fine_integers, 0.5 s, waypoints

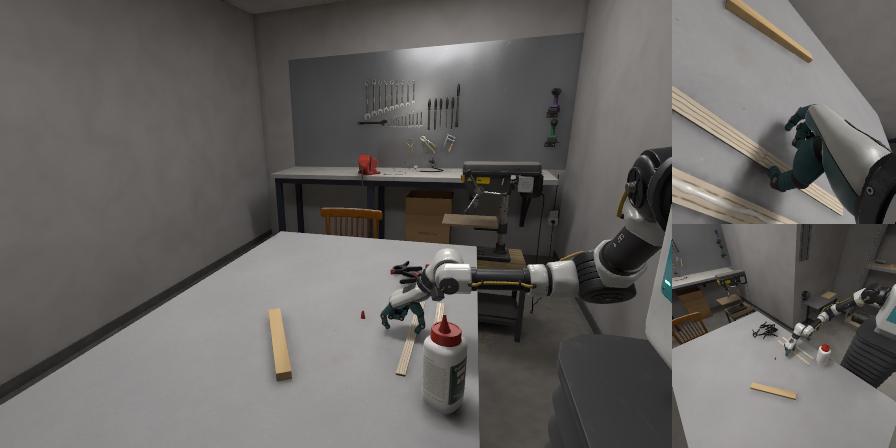R 425 -471 14, 3 -6 -100, 100 4 3, 43, tips 15 7 118, 16 86 120, 6 44 75, -10 40 66, -22 39 60. Camera 277 424 573, 33 -90 -28, -94 -34 -3
42451,-47058,1351,21308,22155,-359,4297,1515,711,11842,1551,8645,12012,602,4371,7456,-983,3995,6634,-2158,3887,5999

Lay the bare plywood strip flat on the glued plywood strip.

40308,-47149,996,21282,22100,-292,1971,1685,2238,10626,1659,7048,10800,600,4368,7421,-988,3998,6646,-2141,3894,5997
